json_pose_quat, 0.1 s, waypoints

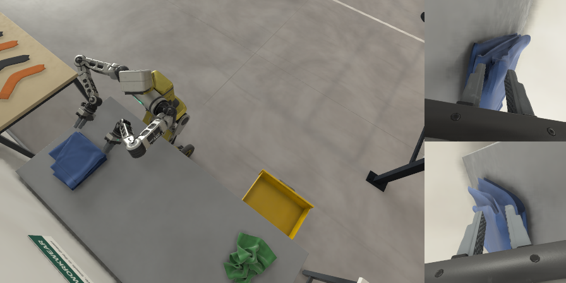R 477 -222 864, 90 6 -42, -42 -3 -91, 28. L 458 49 863, 91 6 -42, 42 2 91, 28. Base. Camera 449 859 2217, -34 -25 -91, -68 73 6
{"right": {"position": [0.477, -0.222, 0.864], "rotation": [0.392, -0.618, 0.574, -0.367], "gripper": 0.028}, "left": {"position": [0.458, 0.049, 0.863], "rotation": [0.366, 0.576, 0.614, 0.396], "gripper": 0.028}, "base": [0.000, 0.000, 0.000]}

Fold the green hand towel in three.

{"right": {"position": [0.456, -0.224, 0.905], "rotation": [0.345, -0.614, 0.643, -0.300]}, "left": {"position": [0.434, 0.063, 0.901], "rotation": [0.322, 0.565, 0.687, 0.324]}}
